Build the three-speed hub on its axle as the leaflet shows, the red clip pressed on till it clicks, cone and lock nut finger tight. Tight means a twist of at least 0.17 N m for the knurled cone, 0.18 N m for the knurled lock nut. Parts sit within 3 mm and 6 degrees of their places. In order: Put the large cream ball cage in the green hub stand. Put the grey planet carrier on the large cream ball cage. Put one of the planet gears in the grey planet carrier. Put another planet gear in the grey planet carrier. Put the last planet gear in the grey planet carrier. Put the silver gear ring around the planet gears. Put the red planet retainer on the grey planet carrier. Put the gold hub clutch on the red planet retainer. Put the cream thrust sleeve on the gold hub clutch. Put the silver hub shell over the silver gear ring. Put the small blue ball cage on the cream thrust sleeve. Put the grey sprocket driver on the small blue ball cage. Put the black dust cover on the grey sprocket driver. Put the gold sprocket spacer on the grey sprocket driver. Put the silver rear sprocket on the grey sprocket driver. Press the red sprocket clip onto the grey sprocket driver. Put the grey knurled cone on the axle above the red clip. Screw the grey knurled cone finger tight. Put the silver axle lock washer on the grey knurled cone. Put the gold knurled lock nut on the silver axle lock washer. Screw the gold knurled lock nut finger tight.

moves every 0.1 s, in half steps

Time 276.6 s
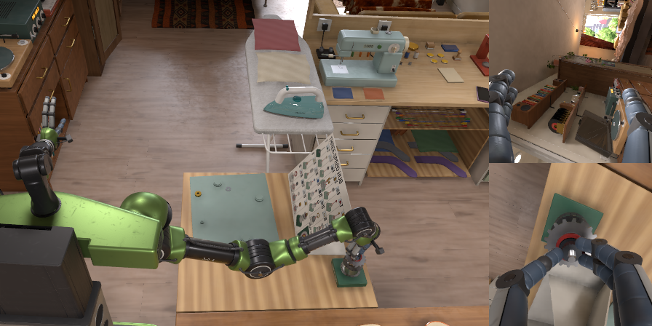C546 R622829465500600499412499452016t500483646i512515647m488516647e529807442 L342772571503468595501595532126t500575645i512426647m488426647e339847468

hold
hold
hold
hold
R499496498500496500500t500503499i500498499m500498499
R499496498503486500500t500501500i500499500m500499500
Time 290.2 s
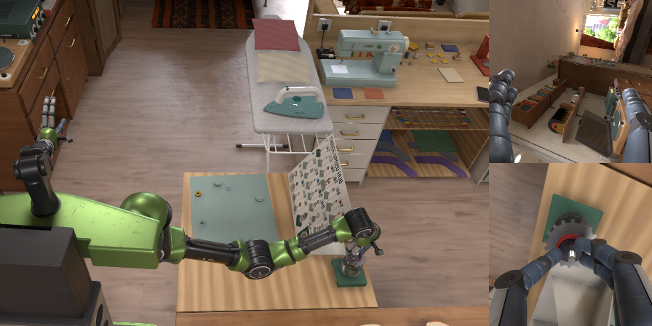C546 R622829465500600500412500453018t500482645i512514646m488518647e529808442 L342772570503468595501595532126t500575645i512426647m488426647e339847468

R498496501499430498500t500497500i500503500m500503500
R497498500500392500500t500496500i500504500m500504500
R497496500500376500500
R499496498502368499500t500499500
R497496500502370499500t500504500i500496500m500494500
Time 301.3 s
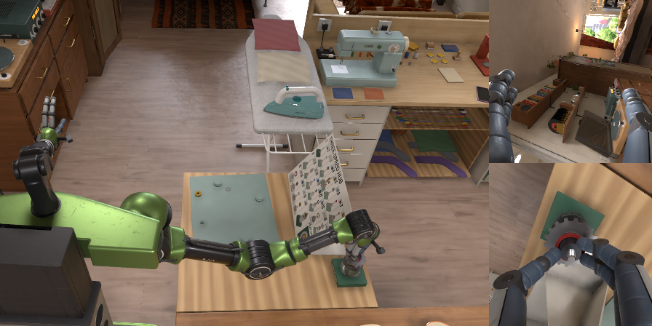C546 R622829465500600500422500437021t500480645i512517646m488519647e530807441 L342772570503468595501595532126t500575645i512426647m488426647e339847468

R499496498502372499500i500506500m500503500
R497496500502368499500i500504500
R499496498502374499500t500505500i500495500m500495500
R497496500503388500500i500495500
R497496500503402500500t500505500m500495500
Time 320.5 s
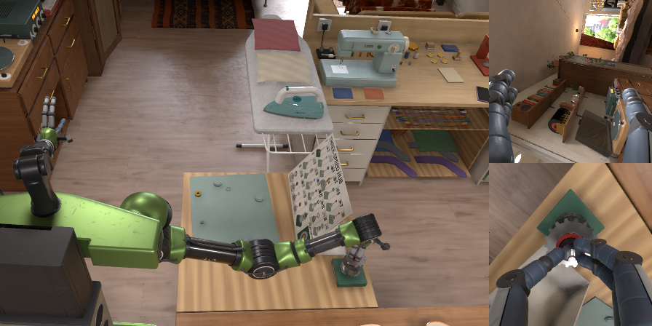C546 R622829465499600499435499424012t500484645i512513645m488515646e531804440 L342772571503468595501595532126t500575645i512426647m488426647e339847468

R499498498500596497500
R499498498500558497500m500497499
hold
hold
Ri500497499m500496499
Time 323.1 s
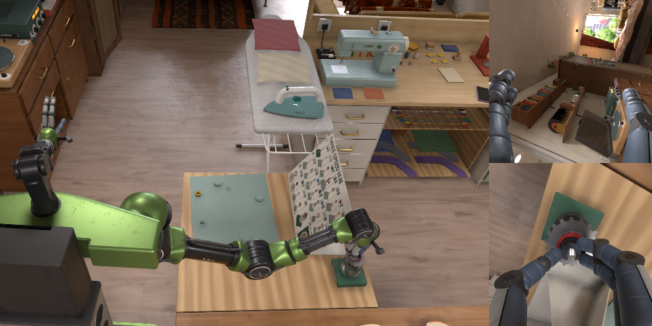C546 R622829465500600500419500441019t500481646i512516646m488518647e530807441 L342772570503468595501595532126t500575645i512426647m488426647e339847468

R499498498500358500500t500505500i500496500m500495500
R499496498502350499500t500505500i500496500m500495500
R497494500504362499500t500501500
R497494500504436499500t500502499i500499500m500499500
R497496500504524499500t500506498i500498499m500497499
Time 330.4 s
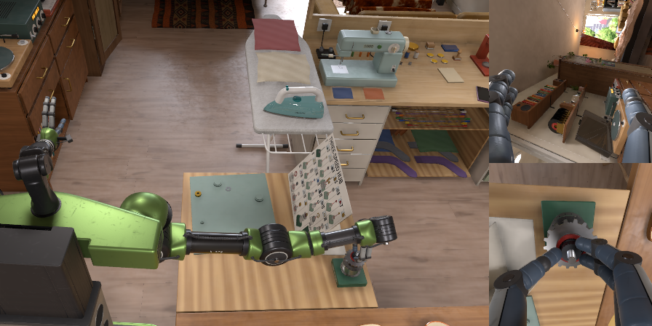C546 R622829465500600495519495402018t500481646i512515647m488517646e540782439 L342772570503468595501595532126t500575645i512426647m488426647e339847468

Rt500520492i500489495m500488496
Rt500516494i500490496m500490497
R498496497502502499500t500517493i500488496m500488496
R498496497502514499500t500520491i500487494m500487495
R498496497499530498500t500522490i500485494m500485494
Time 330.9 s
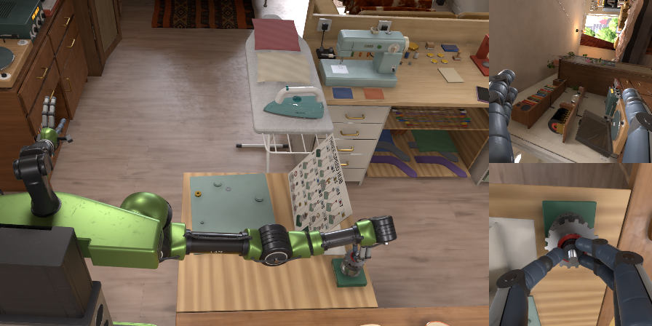C546 R622829466500600496517496402015t500484645i512515646m488516646e539783439 L342772570503468595501595532126t500575645i512426647m488426647e339847468

R498496497499542498500t500524489i500484493m500484494
R499496498499548498500t500524488
R500498497500552500500i500484493
R500498497500552500500
R499498496500552500500
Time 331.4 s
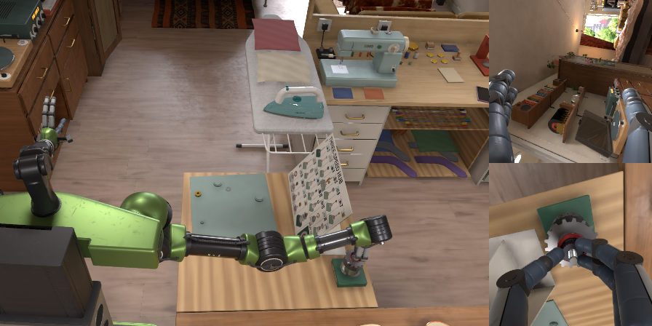C546 R622829466499600495488495401014t500484645i512514646m488515645e537792439 L342772570503468595501595532126t500575645i512426647m488426647e339847468

R499498496500552500500
R499498496499554498500
R499496496499554498500
R499498496499554498500
R499498496500554500500
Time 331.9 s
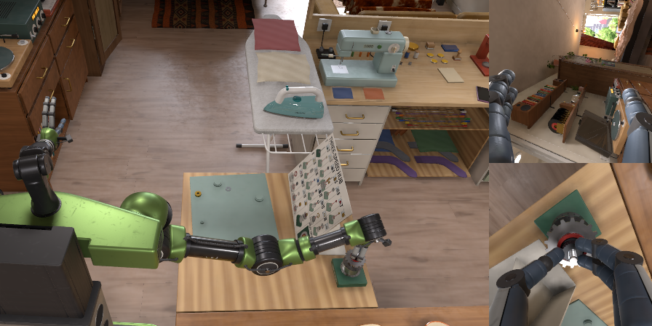C546 R622829466498600496456495410014t500484645i512514646m488515645e534798440 L342772571503468595501595532126t500575645i512426647m488426647e339847468

R499498496500554500500
R498498497500552500500
R498498497499552498500
R498498497499550498500
R498498497499540498500
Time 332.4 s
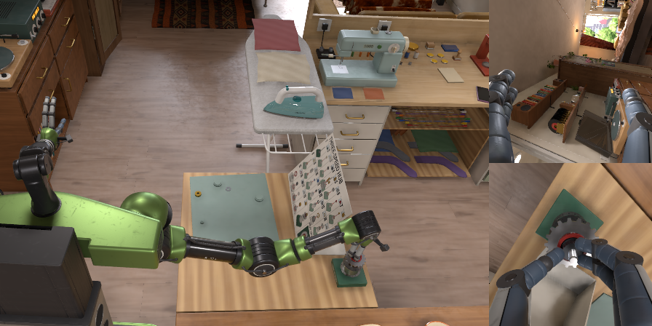C546 R622829466496600497429495429014t500484645i512514646m488515645e532803441 L342772570503468595501595532126t500575645i512426647m488426647e339847468

R498498497
Rt500517493i500487495m500487495
Rt500514493
Rt500515492i500487494m500486494
hold
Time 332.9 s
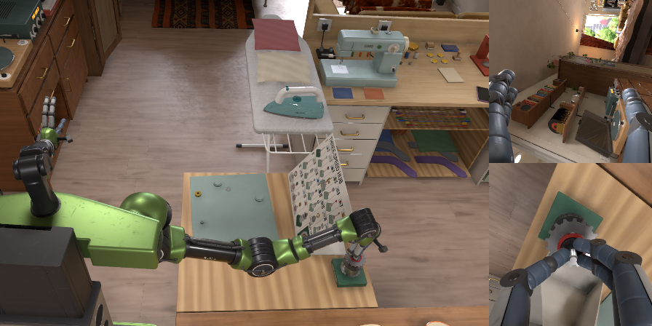C546 R622829465497600497422496437005t500491642i512512645m488514646e531804441 L342772570503468595501595532126t500575645i512426647m488426647e339847468

hold
R496504498498508501500
R496504498500516503500
R496504498500522503500
R496504498501524502500
R496504498500520500500
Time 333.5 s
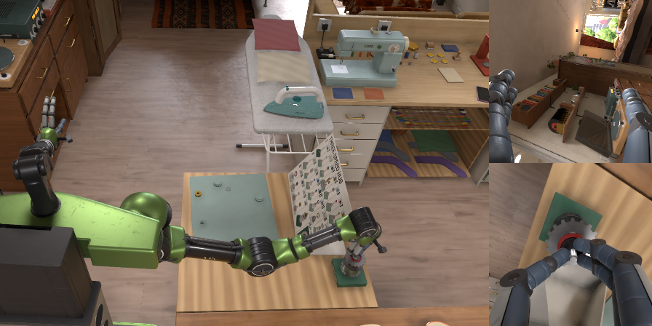C546 R622829465496600498417496445005t500491642i512512645m488514646e531804442 L342772570503468595501595532126t500575645i512426647m488426647e339847468

hold
hold
hold
hold
R497504500498496501500
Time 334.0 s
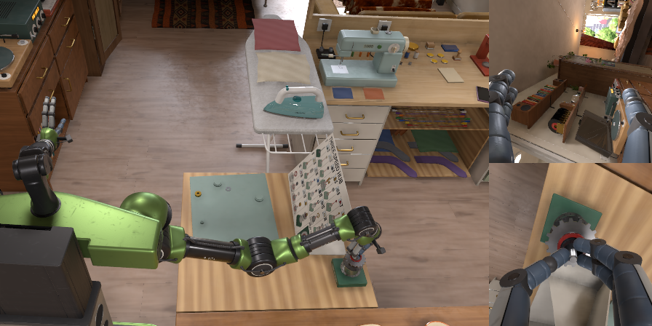C546 R622829465497600498414496449006t500491642i512512645m488514646e531805442 L342772570503468595501595532126t500575645i512426647m488426647e339847468

R497504500498494501500t500509496i500492496m500491496
R497504500500490503500t500496501i500502500m500500499
R497504500500484503500t500487503i500509501m500507501
R496502501500462503500t500485503i500510501m500508501
R496502501500436500500t500484504m500508502
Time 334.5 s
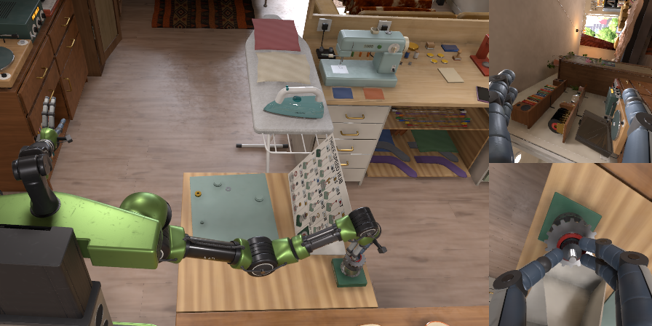C546 R622829465496600497421495439023t500480645i512520646m488520646e531804442 L342772570503468595501595532126t500575645i512426647m488426647e339847468

R496500501500414500500t500490502i500504501m500503501
R496494498502402499500t500498500
R496494498502398499500t500502500
R497494500502402499500i500499500
R498496501502428499500i500499500
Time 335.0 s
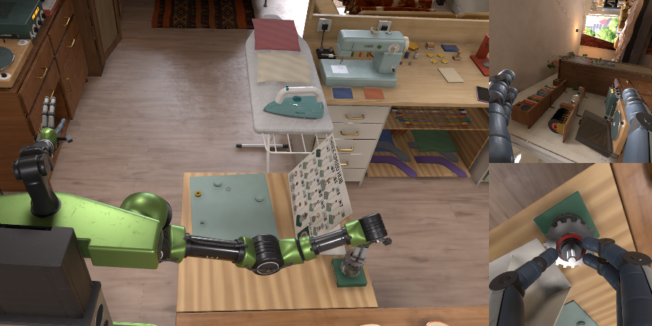C546 R622829465499600495471495405029t500476646i512522647m488522647e535797439 L342772570503468595501595532126t500575645i512426647m488426647e339847468

hold
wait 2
R496496498500498500500
hold
hold
R496500498
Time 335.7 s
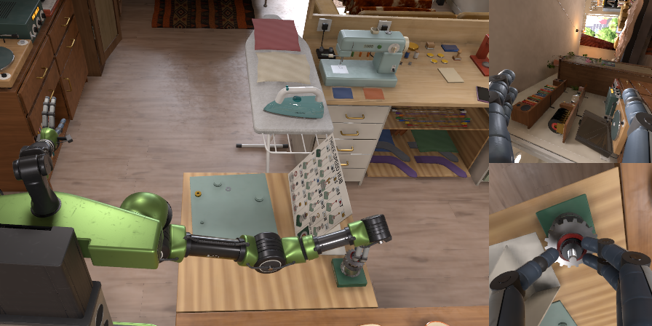C546 R622829466500600495483495402028t500477646i512522647m488522647e536793439 L342772570503468595501595532126t500575645i512426647m488426647e339847468

R498502497
hold
R499502498
hold
R497498500t500505500i500496500m500495500
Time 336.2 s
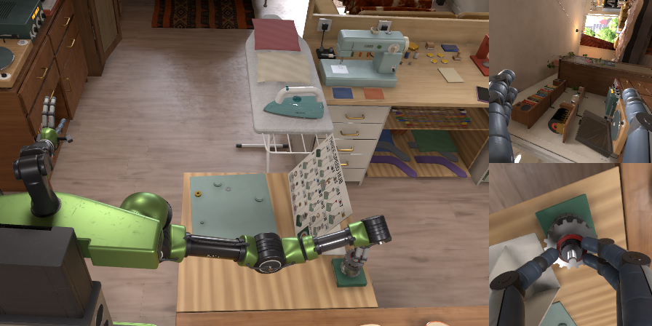C546 R622830465499600495483495402028t500477646i512522647m488522647e536794439 L342772570503468595501595532126t500575645i512426647m488426647e339847468

Rt500506500i500495500m500499500
Rt500506500i500495500
Rt500506500i500495500
Rt500506500i500495500
Rt500502499i500499499m500498499
Rt500509496i500492497m500492498
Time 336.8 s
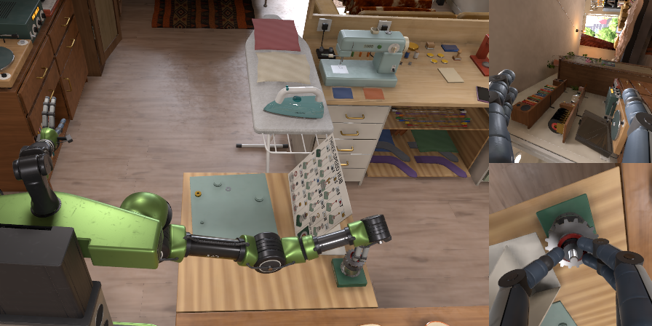C546 R622829466500600495483495402018t500484646i512517647m488521647e536794439 L342772571503468595501595532126t500575645i512426647m488426647e339847468

Rt500517491i500485494m500485495
R498498497500502500500t500523488i500481492m500482493
R498498497500514500500m500485494
R498496497500526500500t500523489i500481492
R499496496500538500500m500486495
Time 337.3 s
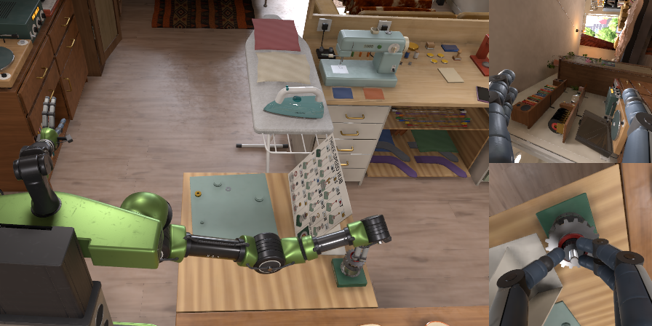C546 R622830466499600495478495402014t500485645i512515646m488516645e536795439 L342772570503468595501595532126t500575645i512426647m488426647e339847468

R499496496500544500500
R499498496500546500500
R498498497500546500500
R498498497500548500500
R498498497500548500500
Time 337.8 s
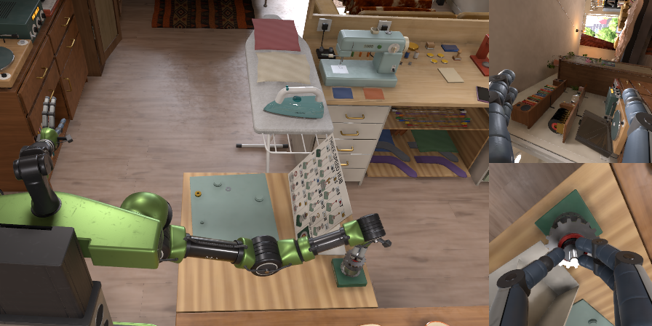C546 R622830466498600497453496412014t500484645i512515646m488516645e534799440 L342772571503468595501595532126t500575645i512426647m488426647e339847468

R498498497497548500500
R496498495497548500500
R495498496497548500500
R495498496500548500500
R496498498500536500500i500484493
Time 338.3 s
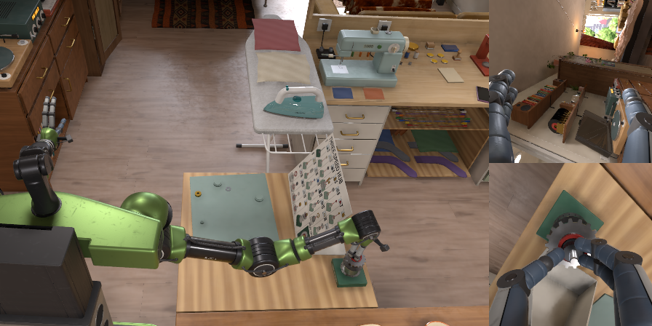C546 R623829465497600497429496430014t500484645i512513646m488517646e532803441 L342772571503468595501595532126t500575645i512426647m488426647e339847468

hold
hold
hold
hold
hold
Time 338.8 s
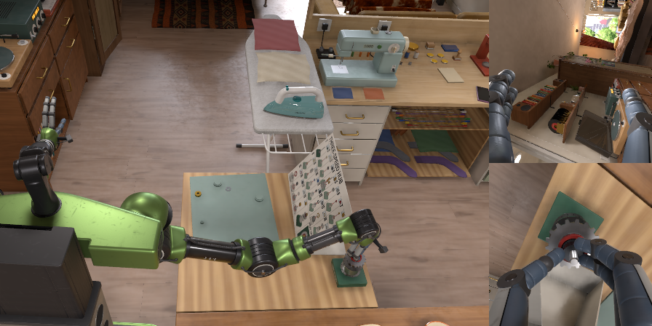C546 R623829465497600497423496437014t500484645i512513646m488517646e531804441 L342772570503468595501595532126t500575645i512426647m488426647e339847468

R494498499498510501500
R494498499498518501500
R494498499498526501500
R494498499500528500500
Ri500486494m500484493
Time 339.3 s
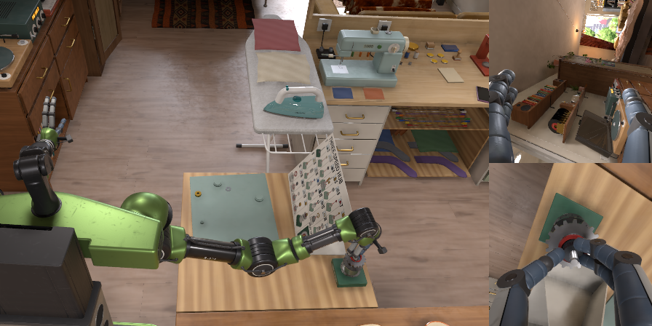C546 R623829465496600497417496444014t500484645i512512646m488518646e531804442 L342772570503468595501595532126t500575645i512426647m488426647e339847468

hold
hold
hold
R493498500500504503500
hold
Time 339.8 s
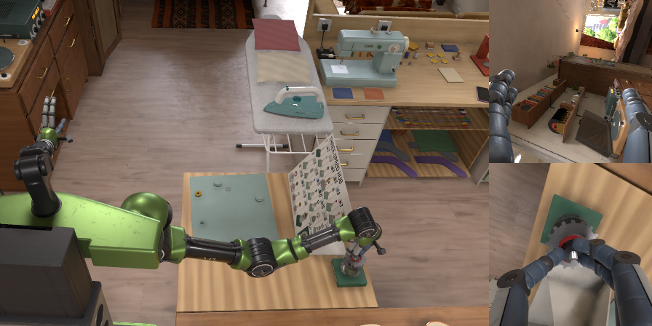C546 R623829465497600498414496448013t500484645i512511645m488518646e531805442 L342772570503468595501595532126t500575645i512426647m488426647e339847468

hold
Ri500487494m500484494
Rt500516492i500492496m500488496
Rt500503497i500503499m500497499
Rt500494500i500511501m500504501
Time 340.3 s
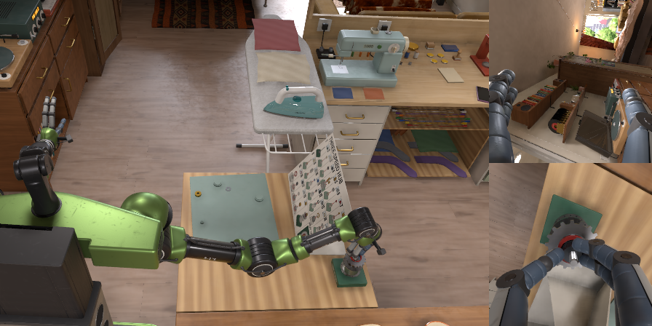C546 R623829465496600498414496449014t500483645i512511645m488518646e531805442 L342772570503468595501595532126t500575645i512426647m488426647e339847468

Rt500493501i500512502m500505501
R495498504t500492501i500512502m500505501
Rt500496501i500505501m500503500
Rt500499500i500501500m500501500
hold
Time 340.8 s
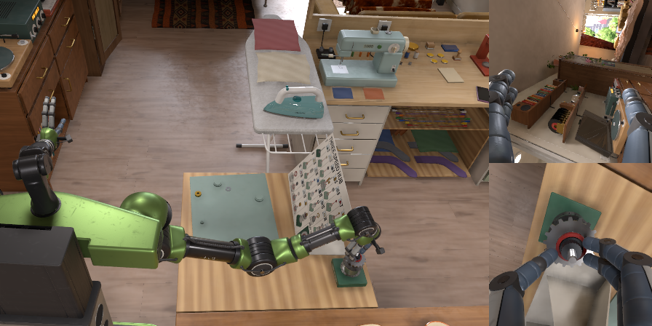C546 R622830465495600498414495449030t500476646i512523647m488523647e531805443 L342772570503468595501595532126t500575645i512426647m488426647e339847468

hold
hold
R499486498
R499474498
R498460497
R496448498500498500500t500504500i500496500m500496500
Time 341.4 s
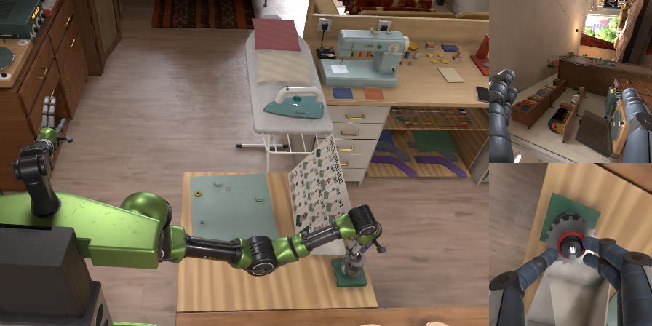C546 R622827465496600498414495449030t500476646i512523647m488523647e531803443 L342772570503468595501595532126t500575645i512426647m488426647e339847468

R496430498500492500500t500504499i500497499m500497499
R497408500502486499500t500512496i500491497m500491497
R495384504502480499500t500502500i500498500m500498500
R491368509502474499500t500509497i500493498m500493498
R480360524502470499500t500497502i500501502m500502502
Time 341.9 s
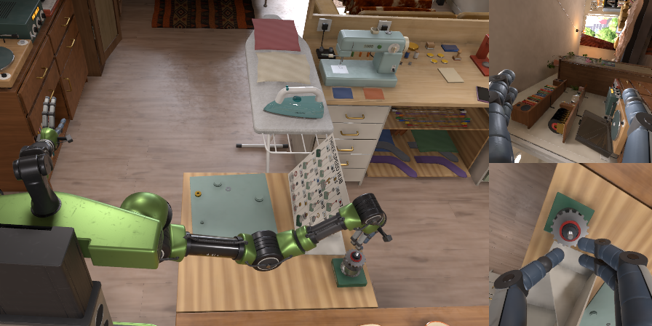C546 R622810466496600498419496442015t500484644i512516645m488516645e535795443 L342772570503468595501595532126t500575645i512426647m488426647e339847468

R468364541503468500500t500504499i500497500m500497500
R451382565503468500500t500495502i500503501m500503501
R435404584501468502500i500502501m500502501
R422430599500470500500
R410452608500468500500
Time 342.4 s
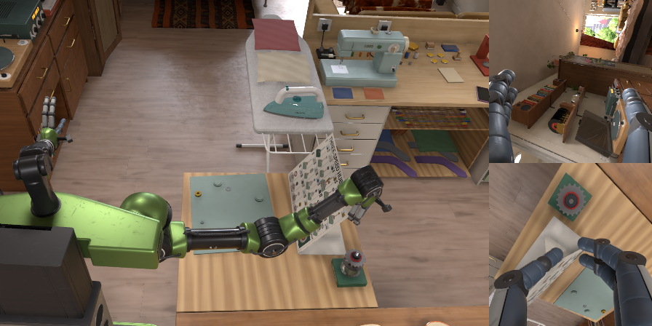C546 R613789478497600498432496426019t500482645i512517647m488518647e537785449 L342772570503468595501595532126t500575645i512426647m488426647e339847468

R403474611503470500500
R400488610503468500500
R396500608503468500500
R393508608501468502500
R392514606501468502500
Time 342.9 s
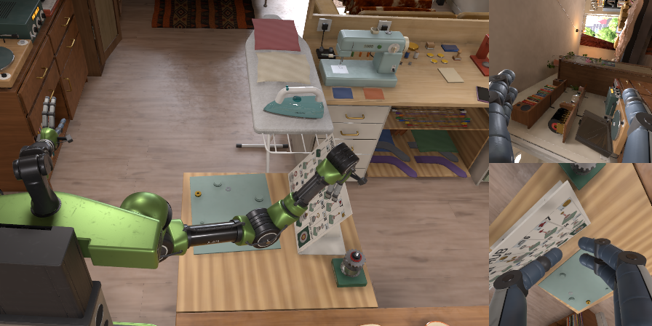C546 R595786499498600498449497414020t500481645i512518647m488518647e531791461 L342772570503468595501595532126t500575645i512426647m488426647e339847468

R391520605501468502500
R388524601501470502500
R389528599503470500500
R386532595503470500500
R385536594503468500500
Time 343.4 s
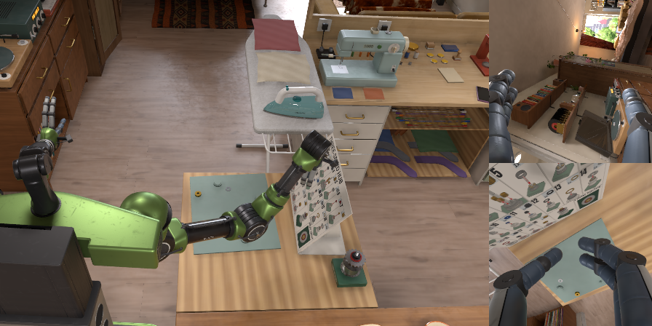C546 R574791519498600499467498406020t500481645i512518647m488518647e521800473 L342772570503468595501595532126t500575645i512426647m488426647e339847468

R386540591502468499500
R384544589500468500500
R384548585500468500500
R383550583501468502500
R383556581503468500500
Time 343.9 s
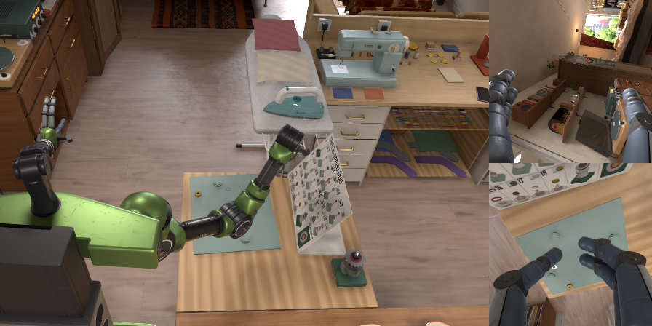C546 R555799534499600499486498401020t500481645i512518647m488518647e509809481 L342772571503468595501595532126t500575645i512426647m488426647e339847468

R383558578503468500500
R385564574503468500500
R386568571500470500500
R387576565500470500500
R388582564502468499500
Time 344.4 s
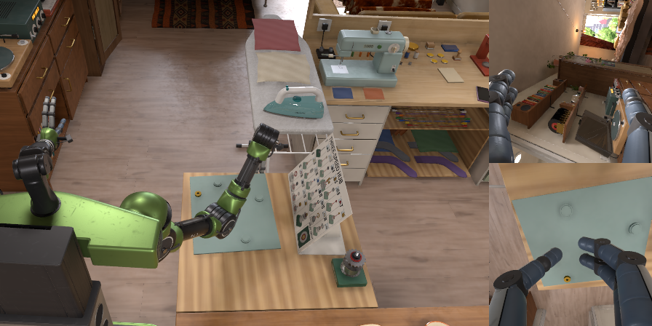C546 R531813551499600499508499400020t500481645i512518647m488518647e495818486 L342772570503468595501595532126t500575645i512426647m488426647e339847468

R392590556502468499500
R399598552503468500500
R407608543502468499500
R418618537500468500500
R434628528502468499500
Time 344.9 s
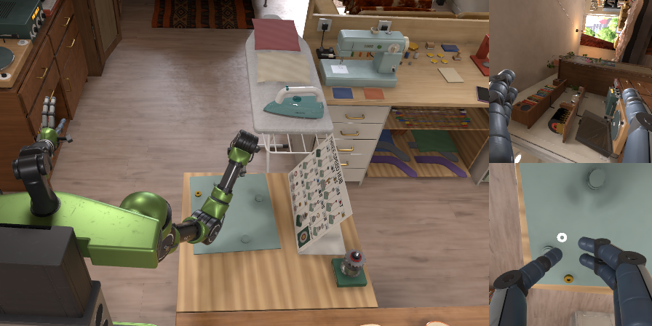C546 R513832560500600499529499404020t500481645i512518647m488518647e483828484 L342772570503468595501595532126t500575645i512426647m488426647e339847468

R450632519503470500500
R468624511503474500500
R481608504503478500500
R491572501
R496540498500492500500
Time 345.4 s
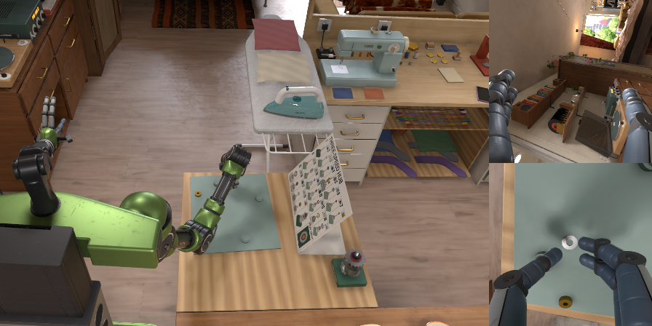C546 R506854563500600500545500411020t500481645i512518647m488518647e477835478 L342772570503468595501595532126t500575645i512426647m488426647e339847468

hold
hold
hold
hold
R499502498
R499506498
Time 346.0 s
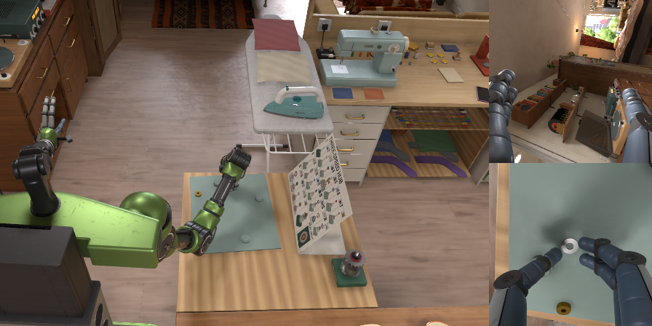C546 R506856563500600500546500411020t500481645i512518647m488518647e476835478 L342772570503468595501595532126t500575645i512426647m488426647e339847468

R499510498
R499512498
R499512498
R499510498
hold
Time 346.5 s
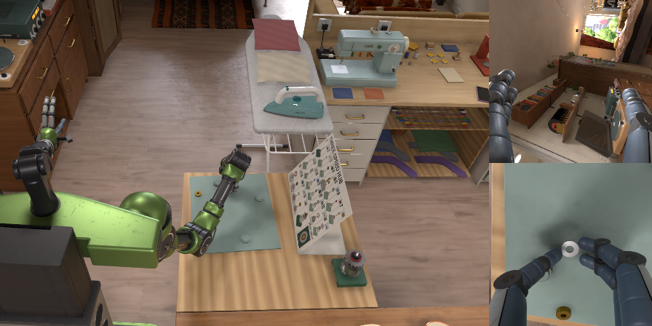C546 R506859563500600500546500411020t500481645i512518647m488518647e476836477 L342772570503468595501595532126t500575645i512426647m488426647e339847468

hold
hold
Rt500504500i500495500m500494500
hold
Rt500504500i500494500
Rt500504501i500494500m500494500
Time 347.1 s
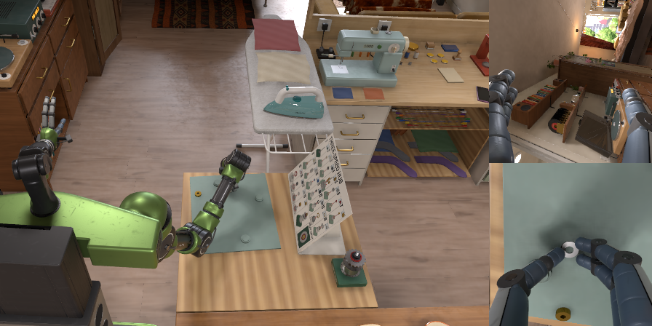C546 R506859563500600500546500411012t500485645i512514647m488513647e476836477 L342772570503468595501595532126t500575645i512426647m488426647e339847468

Rt500504500i500494500m500494500
Rt500505500i500494500m500494500
Rt500506500i500499500m500494500
Rt500501500i500498499m500498499
Rt500504498i500496498m500496498
hold
